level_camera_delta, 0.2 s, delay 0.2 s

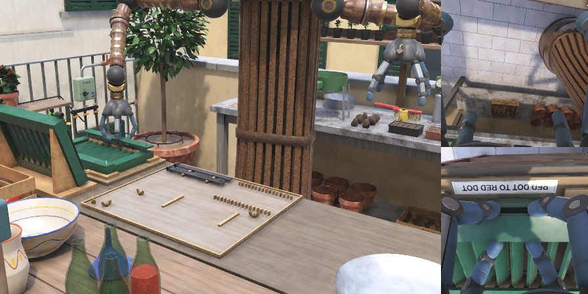R -453 641 2106, -2 100 1, 14 1 -99, 61, tips 0 -41 178, 40 -2 178, -2 40 178, -41 2 178. L 591 324 1584, 0 100 0, -95 0 -31, 195, tips 0 110 179, 110 0 179, 0 -110 179, -110 0 179. Base. Camera 728, 0 31 95, 100 -1 0

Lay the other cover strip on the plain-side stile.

R498504501500498499485t499511496i487510495m511486495r515490494 L501500500500500500500 B500500500
